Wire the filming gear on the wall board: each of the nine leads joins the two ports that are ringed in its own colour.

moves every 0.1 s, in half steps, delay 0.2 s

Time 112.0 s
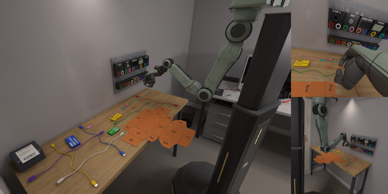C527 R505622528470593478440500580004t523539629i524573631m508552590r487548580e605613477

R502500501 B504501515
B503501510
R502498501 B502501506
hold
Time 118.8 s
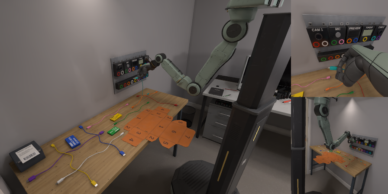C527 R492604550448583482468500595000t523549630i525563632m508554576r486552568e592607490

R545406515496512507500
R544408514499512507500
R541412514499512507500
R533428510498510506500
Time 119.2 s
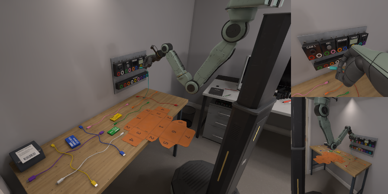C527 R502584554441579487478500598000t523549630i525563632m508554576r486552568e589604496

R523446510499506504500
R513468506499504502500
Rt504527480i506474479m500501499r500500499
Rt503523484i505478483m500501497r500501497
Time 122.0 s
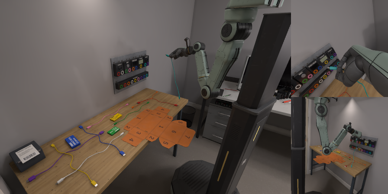C527 R561569571413548512513500599000t522548630i525563632m508554575r487552567e621614481

R543534545500520494500t504526481i506476480r500499501
R508550552496520480500t505529479i507474478m500499501
R477554551491518474500t505531476i507471475
R455554549488516468500t506531476
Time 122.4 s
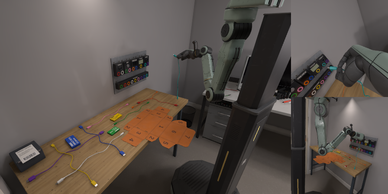C527 R574575580414546524527500596000t523548630i525562632m508555575r487552567e623615478

R447552546488514465500
R446550543488512465500
R446550543486512467500i507471474
R446552543487514470500
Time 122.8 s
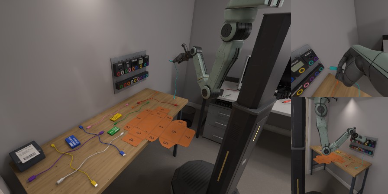C527 R566588591431566527537501593000t523549630i525563632m508554576r487552567e615612489

R448552542487514473500
R448552542490512475500
R450554542492512482500
R450556542494514489500
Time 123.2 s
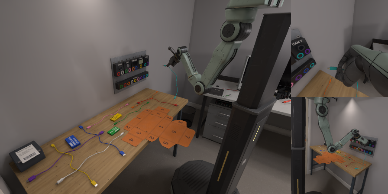C527 R555600600450583526546501589000t523549630i525563632m508554576r487552567e604608499

R453558542495514493500
R453558542498514496500
R453558542500514497500
R452558540500514497500
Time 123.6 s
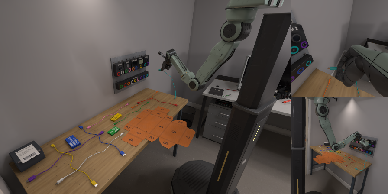C527 R544613610460588526555501583000t523549630i525563632m508554576r487552567e596603505

R453558539498514499500
R455556540500514500500
R455548540500512500500
R453536539500508500500
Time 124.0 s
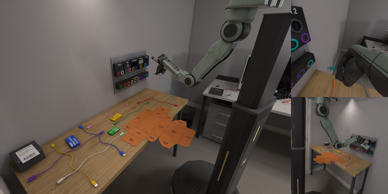C527 R534626619465589529564500577000t523549630i525563632m508554576r487552567e588597511

R457522534
R466512526
R481506516
hold
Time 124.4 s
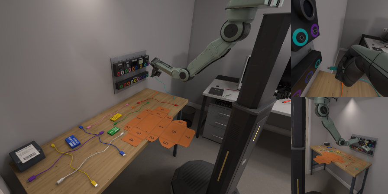C527 R524633627467589530567500574000t523549630i525563632m508554576r487552567e580588519

Rt505529478i507472476
Rt504526481i506475480m500501498r500501499
Rt503522484i505478483m500501497r500501498
Rt503518488i504482487
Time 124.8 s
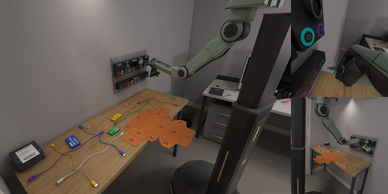C527 R523634628467589531567500574000t523549630i525563632m508554576r487552567e579588519

Rt502516490i503484489m500500499
R499498502m500500501r500500501
R492496512m500500502
R486492525
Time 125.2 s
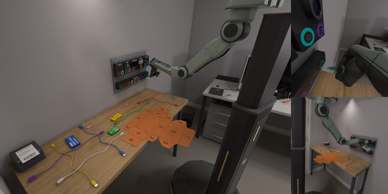C527 R523634628466589531567500574000t523549630i525563632m508555573r487552565e579587519

R486494525
R487498515
R488500508r500499501
R489498506
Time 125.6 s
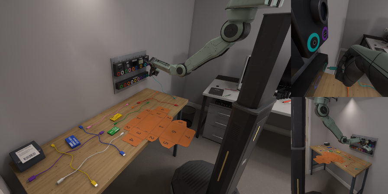C527 R520633632467589530567500574000t523548630i526563632m508555575r486553567e576582524

R490504499
R488506492t502518488i503483487m500499501
R485506495t503521486i504480485
R483502504t503523483i504478482
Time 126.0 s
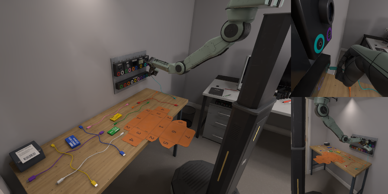C527 R518633633466589531567500574000t523549630i526563632m508555575r487552567e574580524

R481498510t504526481i506475480
R480496511t505528479i507473477
R475496513t506531476i507471474
R474500515
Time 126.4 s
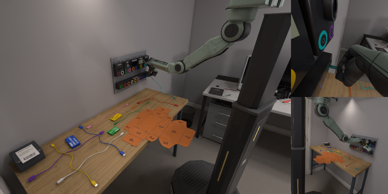C527 R517634633467589531568500573000t522549630i525563632m508554576r487552567e573578526

R475498513
hold
hold
hold
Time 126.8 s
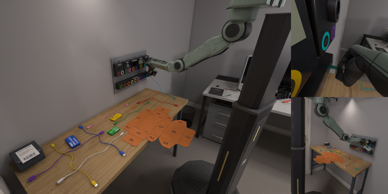C527 R516633633467589531568500573000t522549630i525563632m508554576r487552567e571576527

R489500506500500500500t506530477
R500500500t504523483i505478482m500500502r500499502
R501500498t502507493i502494493m500497505r500497507
R503496497t500493499i499508498m500501509r500499509
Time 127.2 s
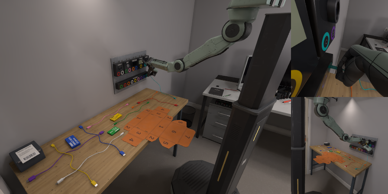C527 R516633633467589531568500573000t522549630i525563632m508554576r487552567e573578525

R511478491500498500500t500490499i499510499m500500511r500500508
R517464480500494500500t500489500i498511500r500499506
R514472459498482499500t500495500i499505501m500499505
R503484442497470497500
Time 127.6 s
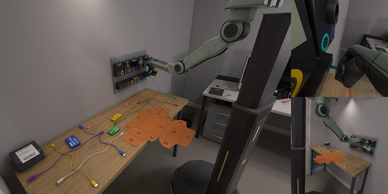C527 R517630632466589530567500574001t523542628i525571630m508553587r487550577e575582523

R488500429497466495500
R474518417497466492500i500499500
R467532407495466490500
R464534405494464489500
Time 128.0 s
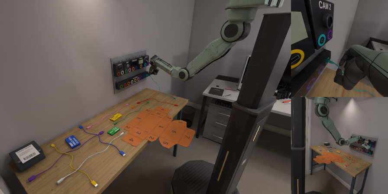C527 R516628618464591521550500587005t523539628i524574631m508552590r487548579e582594512

R464534408495464490500
R462536409497464495500
R460540409498464496500
R458542414498466499500
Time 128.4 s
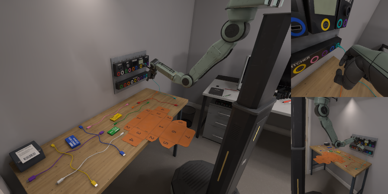C527 R509636596467594509525499597004t523539628i524573631m508552590r487548579e586601501

R456544417497466500500
R453546417499466502500
R452546418499466504500
R452548421498466509500
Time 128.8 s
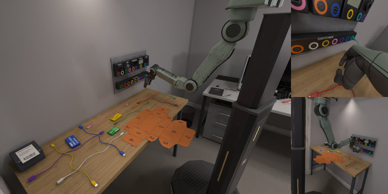C527 R499645577467594500498500600004t523539628i524573631m508552590r487548579e590606492

R449550421498466509500
R449550424498466509500
R454548434496464510500
R465542451495462509500
